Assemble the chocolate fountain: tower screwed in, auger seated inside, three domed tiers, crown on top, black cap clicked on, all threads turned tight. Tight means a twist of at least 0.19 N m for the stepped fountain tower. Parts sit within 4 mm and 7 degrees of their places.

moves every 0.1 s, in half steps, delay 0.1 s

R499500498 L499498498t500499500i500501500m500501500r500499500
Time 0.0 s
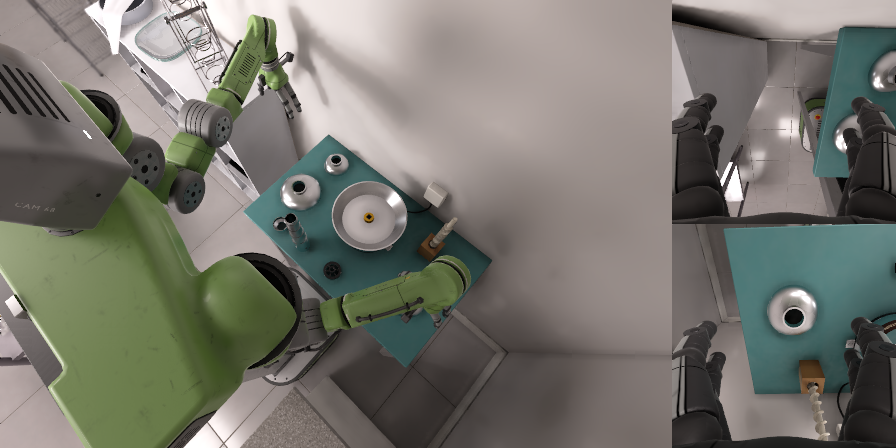C569 R549722278500600500428500569126t518426647i518574647m482574647r482426647e477683260 L447722446500600500572500431126t518574647i518426647m482426647r482574647e419661374

L506498479t500494500i500506500m500506500r500494500
L516498449t500488500i500512500m500512500r500488500e499524463
L526500423t500489500i500512500m500512500r500489500e499532442
L530498409t500491500i500511500m500511500r500489500e496524434
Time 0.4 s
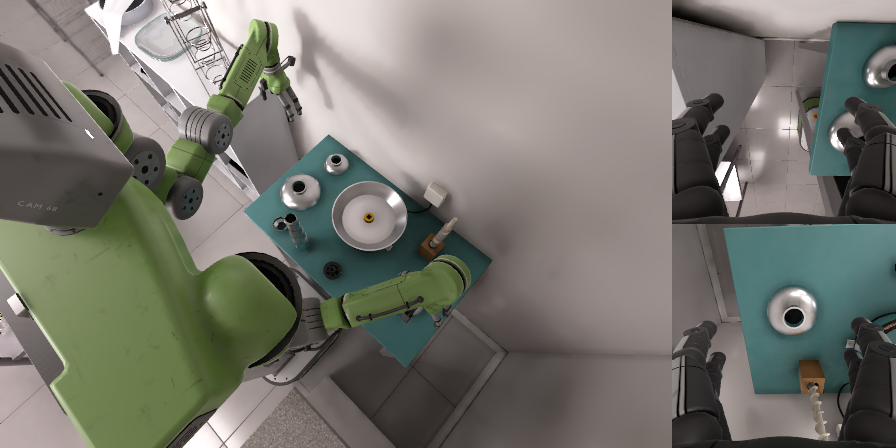C569 R549722278500600500428500569126t518426647i518574647m482574647r482426647e478684260 L450723440500600500572500431113t518565647i518435647m482435647r482565647e419662370

L528496420t500494500i500511500m500511500r500489500e497512444
R499498498 L520498443t500495500i500511500m500511500r500489500e497512463
Re503498501 L511502469t500495500i500511500m500511500r500489500e499512484
Lt500493500i500511500m500511500r500489500
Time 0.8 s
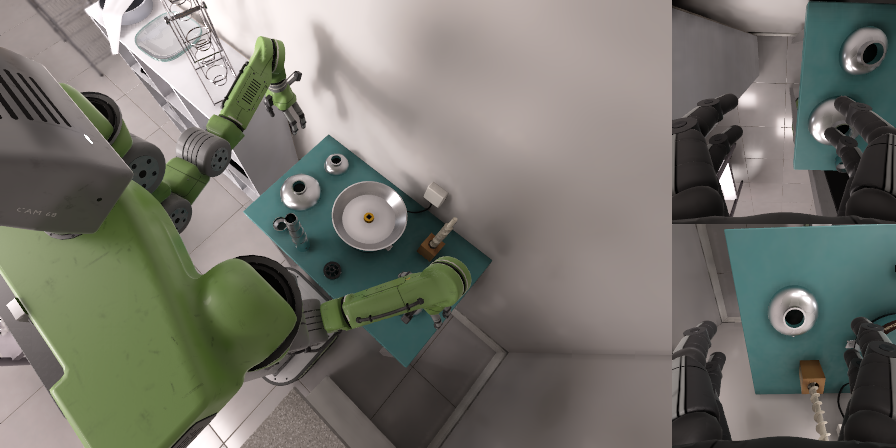C569 R549722278500600500428500569126t518426647i518574647m482574647r482426647e478684260 L454722426500600501572501431094t518557647i518447647m482447647r482553647e418667358

L499500498t500492500i500504500m500504500r500496500
Lt500491500i500504500m500504500r500496500
Lt500492500r500497500
Li500515498m500515498r500485498
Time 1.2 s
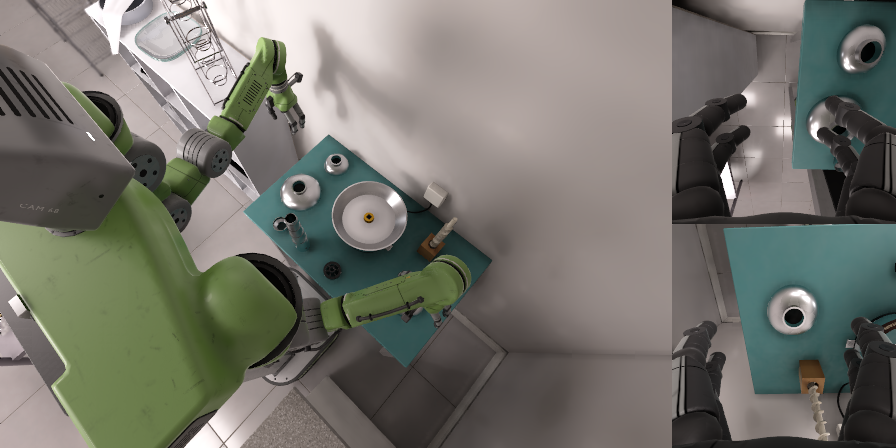C569 R549722278500600500428500569126t518426647i518574647m482574647r482426647e478683260 L455722425500600500572500431074t518546647i518456647m482456647r482544647e418667358

Lt500502500i500502500m500502500r500498500
L499498496t500499500i500501500m500501500r500499500
L497498497i500494501m500494501r500506501
hold
